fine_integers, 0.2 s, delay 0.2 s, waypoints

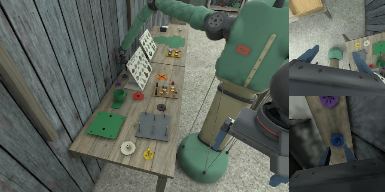R 197 -1010 92, 0 0 -100, 44 -90 0, 40. L 824 140 611, 0 0 -100, 0 -100 0, 110. Base. Camera 1099 82 944, -56 -50 -66, -67 74 2
19687,-101010,9151,-30572,-7047,-48,3996,82354,14037,61124,-31392,-3,21,11000,0,0,0

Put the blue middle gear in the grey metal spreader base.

19436,-101324,5717,-30614,-7064,-27,3996,82271,14020,61166,-31401,7,0,11000,-4,-5,-3
